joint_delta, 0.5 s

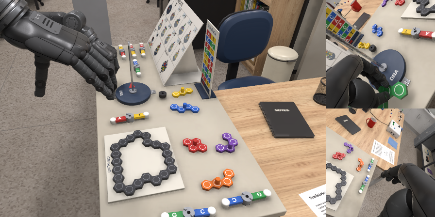R joints 129 19 -69 96 -93 109 -105, 435 -26 384, 0 0 -100, 100 0 0, 96, tips 15 -12 123, 21 106 124, 4 106 125, -13 107 122, -28 104 102. L joints 66 96 -58 101 104 -54 -19, 435 492 91, 0 2 -100, -93 37 0, 7, tips 15 -35 125, 24 -55 126, 6 -58 126, -10 -41 64, -21 -40 58. Torso joints 200. Base. Camera 537 -414 647, 10 76 -64, 99 -13 0

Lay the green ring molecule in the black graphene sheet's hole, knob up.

R501498500498500500499500 L501568514792379534759493t499496499i499501499m500503499l500500500
